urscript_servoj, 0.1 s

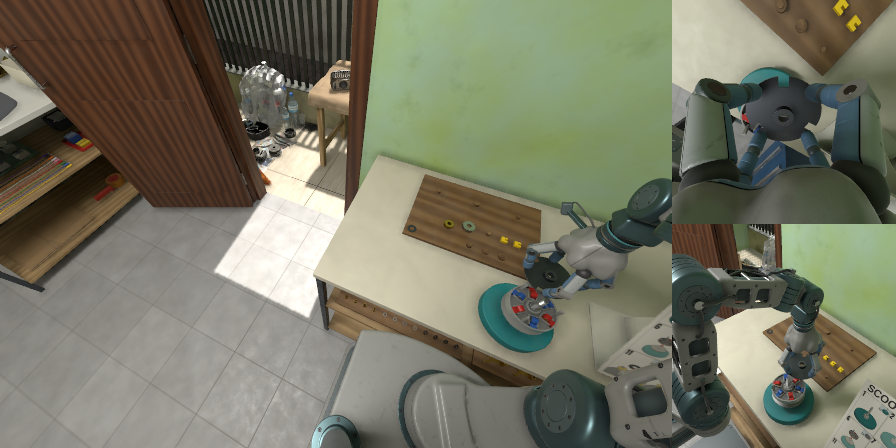R joints 68 -64 3 118 0 58 94, 438 -175 972, 0 0 -100, -14 -99 0, 82, tips 0 -51 157, 50 0 157, 0 50 157, -51 0 157. Torso joints 582. Base. Camera 5 192 1542, 51 23 -83, 41 -91 0
servoj([1.1815, -1.1179, 0.0605, 2.0618, 0.0037, 1.0142, 1.6418])
rq_move(124)
set_thumb([0.000, -0.051, 0.157])
set_index([0.050, 0.000, 0.157])
set_middle([0.000, 0.050, 0.157])
set_ring([-0.051, 0.000, 0.157])
set_torso([0.582])
set_base([0.000, 0.000, 0.0000])

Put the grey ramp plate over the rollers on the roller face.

servoj([1.2287, -1.1571, -0.0714, 2.1778, -0.0036, 1.0416, 1.7003])
rq_move(148)
set_thumb([0.000, -0.038, 0.154])
set_index([0.033, 0.000, 0.153])
set_middle([0.000, 0.033, 0.153])
set_ring([-0.033, 0.000, 0.153])
set_base([0.000, 0.000, -0.0002])
